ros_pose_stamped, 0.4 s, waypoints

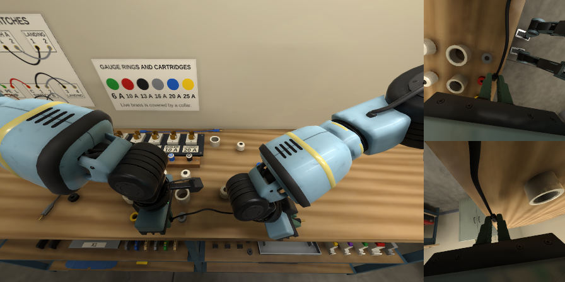R 344 -220 44, 3 -73 -68, 100 4 -1, 12. L 338 116 65, 0 0 -100, -100 -2 0, 12. Base. Head 0 42. Camera 194 0 467, 74 0 -67, 0 -100 0
right_pose: {position: {x: 0.3442, y: -0.2204, z: 0.0443}, orientation: {x: 0.634, y: 0.662, z: -0.278, w: 0.287}}
right_gripper: {position: 0.0125}
left_pose: {position: {x: 0.3376, y: 0.1161, z: 0.0646}, orientation: {x: -0.713, y: 0.702, z: 0.002, w: 0.001}}
left_gripper: {position: 0.0125}
base: {forward: 0.0000, left: 0.0000, turn_left: 0.000}
head: {pan: 0.001, tilt: 0.732}

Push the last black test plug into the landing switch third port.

right_pose: {position: {x: 0.3654, y: -0.2026, z: 0.0878}, orientation: {x: 0.739, y: 0.616, z: -0.159, w: 0.222}}
right_gripper: {position: 0.0003}
left_pose: {position: {x: 0.3567, y: 0.1172, z: 0.1036}, orientation: {x: -0.766, y: 0.639, z: -0.059, w: -0.015}}
left_gripper: {position: 0.0005}
base: {forward: 0.0000, left: 0.0002, turn_left: 0.000}
head: {pan: 0.000, tilt: 0.732}
